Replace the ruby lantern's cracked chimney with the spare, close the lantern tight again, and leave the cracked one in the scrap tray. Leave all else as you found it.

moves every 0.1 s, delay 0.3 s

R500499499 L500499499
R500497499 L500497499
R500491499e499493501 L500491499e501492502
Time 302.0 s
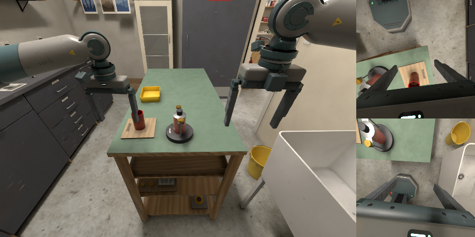C536 R555569332500600500600500493128e631514297 L442585360500600500400500507128e372531314

R500482499e499484501 L501482499e501484502
R500473499e499476501 L501472499e502476502
R501468498e499473501 L501468498e502473502
R501468498e499473501 L500468498e502472501
R500471499e499474501 L500471499e502473501
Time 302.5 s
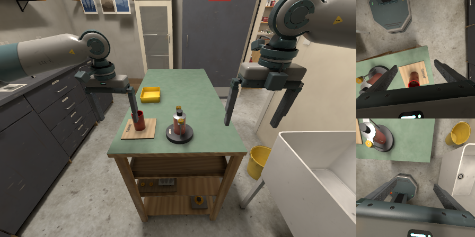C536 R555568332500600500600500493128e631513296 L442585360500600500400500507128e372529314

R500474499e499476502 L500474499e501475501
R500474499e499476502 L500473499e502475502
R500473499e499475502 L500473499e501475502
R500474499e500475502 L500473499e501475502
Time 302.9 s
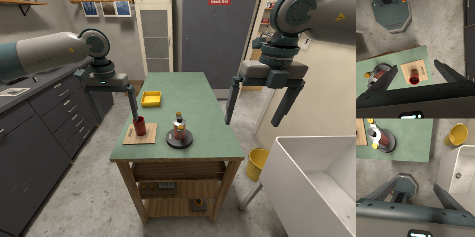C536 R555567333500600500600500493128e630512296 L442583360500600500400500507128e372529314

R500478498e500476502 L500478499e500476502
R500486498e500484502 L500485499e501483502
hold
hold
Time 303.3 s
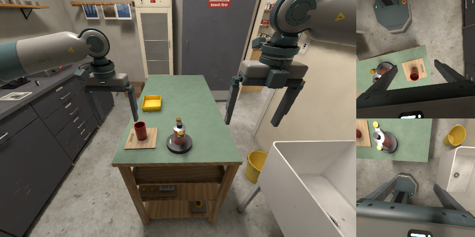C536 R555567332500600500600500493128e630514296 L442584360500600500400500507128e372530314

hold
B501501498
R500498499 B504506490
B509514477
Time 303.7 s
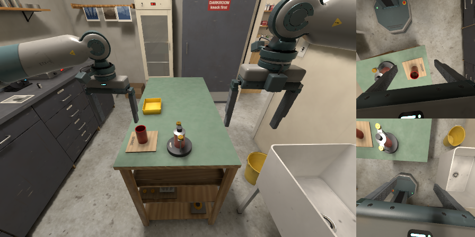C536 R555569332500600500600500493128e631514296 L442585360500600500400500507128e372531314

B514522462
L498501501 B520529449
B525536438
B528540430
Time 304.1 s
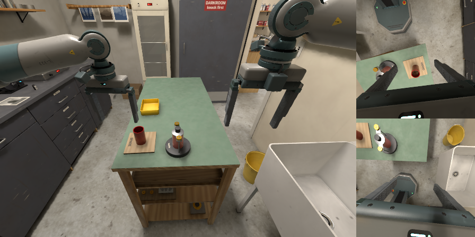C536 R555568333500600500600500493128e630514297 L442585360500600500400500507128e371531315

B530542425
B530542424
B529541426
B527538431
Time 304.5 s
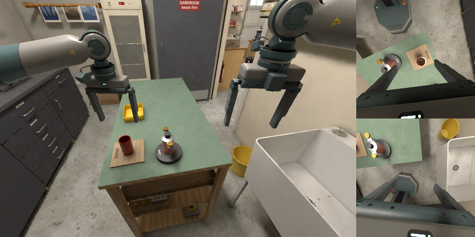C536 R555569333500600500600500493128e631514295 L442585360500600500400500507128e373531320

B524534439
B519528451
B513520465
B507511480
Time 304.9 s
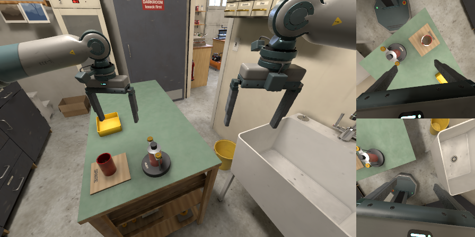C536 R555568332500600500600500493128e631514295 L442585360500600500400500507128e372531318

hold
hold
hold
hold
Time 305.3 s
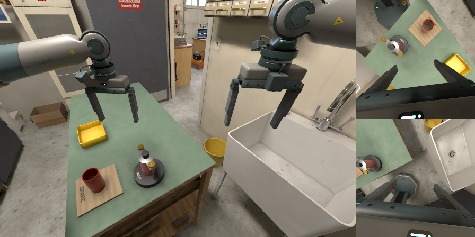C537 R555568332500600500600500493128e632514295 L442585360500600500400500507128e372530313

hold
hold
hold
hold
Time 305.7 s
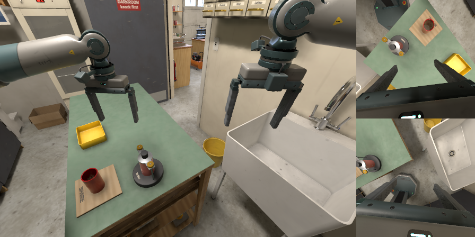C536 R555568333500600500600500493128e630514297 L442585360500600500400500507128e371531314

L507506495500508500482
L515514492500518500460
L525525487500530500460
L531531484501538500460
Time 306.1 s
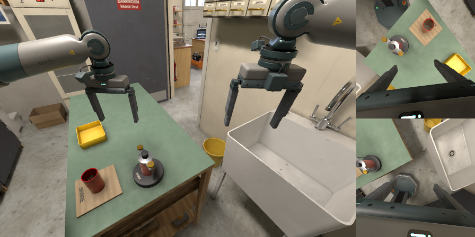C536 R555568332500600500600500493128e631514296 L442585360500600500400500508128e372531314

L534534482500541500500e516516517
L534533482500541500485e517515517
L528527484500534500500
L521521487500526499500
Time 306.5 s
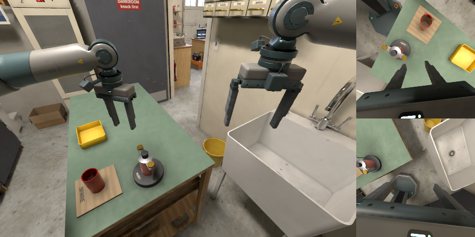C536 R555568333500600500600500493128e631514296 L450594356500600500409500541049e375536319

L512512492500516499500
hold
hold
hold
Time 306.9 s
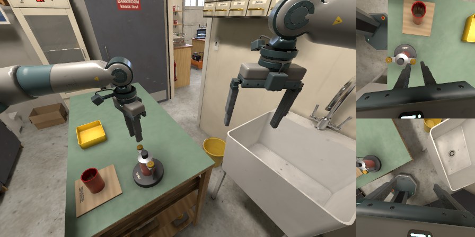C536 R555568332500600500600500493128e630514296 L459603351500600500431500572035e379539323

L500499499
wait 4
L500498498
hold
hold
hold
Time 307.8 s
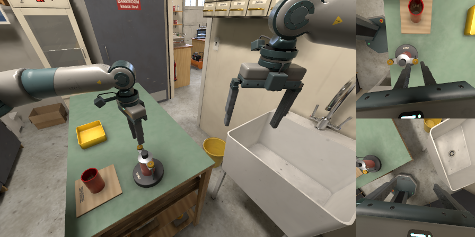C536 R555568332500600500600500493128e631514296 L460604351500600500434500575035e380540323

L499510498
L499519497501500500500
L499526497
L500524498
L500520499
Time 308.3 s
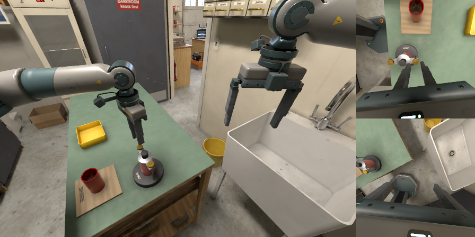C536 R555568332500600500600500493128e631514296 L460604351500600500434500575035e379540323

L500516498
hold
L500504499
hold
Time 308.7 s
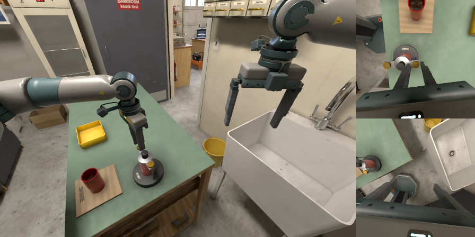C536 R555568332500600500600500493128e631514296 L460613350500600500434500575035e379545323

L500500499500500500483
hold
hold
hold
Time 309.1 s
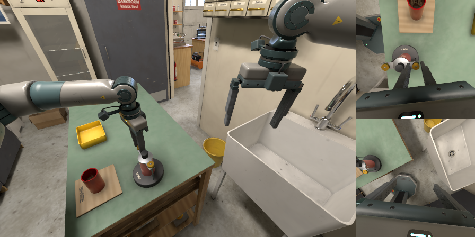C536 R555568332500600500600500493128e631514296 L460615350500600501434500575035e379546323

hold
L500499498500500500492
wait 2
L500499498500478500504e502497501
L500499498500457500500
L500499498500440500500
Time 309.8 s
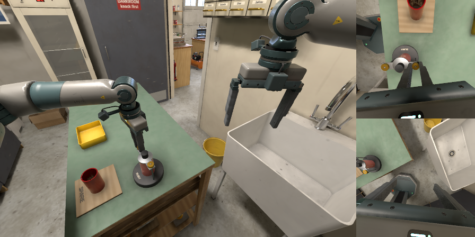C536 R555568332500600500600500493128e631514296 L460615350500600501434500575024e379546323

L500499498500435500500e503494501
L500499498499434500500
L500499498499433500500
L500499498499433500500
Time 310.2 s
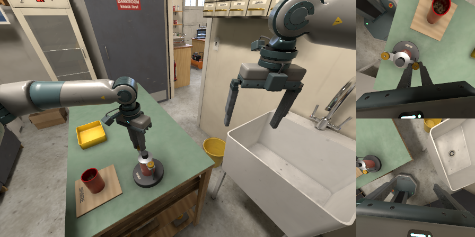C536 R555569332500600500600500493128e631514296 L460615350500600501404500527024e379545323

L500499498500434500500
L500499498500434500500e503494501
L500499498500434500500
L500499498500433500500
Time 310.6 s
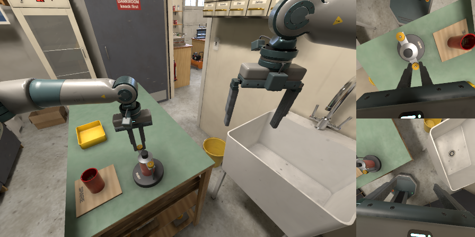C536 R555568332500600500600500493128e630514296 L460615350500600500408500460024e379544323

L500499498500434500500
L500499498500434500500e501495500
L500499498500434500500
L500499498500433500500
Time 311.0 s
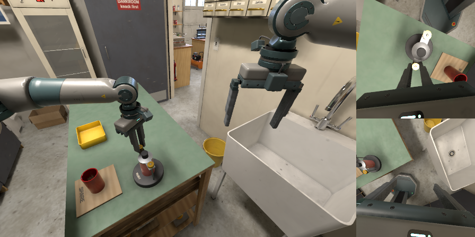C536 R555568332500600500600500493128e631514296 L460615350500600500462500407024e379542323

L500499498500433500500
L500499498500434500500e501495500
L500499498500434500500
L500499497500434500500
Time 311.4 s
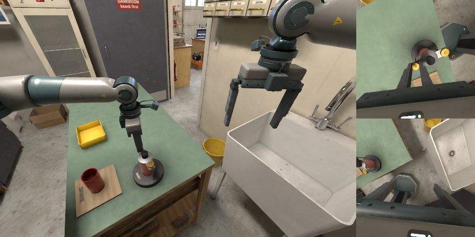C536 R555568332500600500600500493128e631514296 L460615350500600500547500412024e380540323

L500499497500433500500e502494500
L500499497500433500500
L500499497499434500500
L500499497499434500500
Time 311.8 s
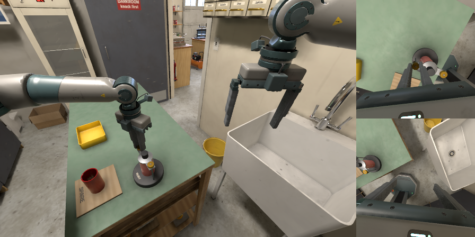C536 R555569332500600500600500493128e631514296 L460615350500600500592500460024e380539323

L500499498499434500500e502494500
L500499498500433500500
L500499498500433500500
L500499498500434500500
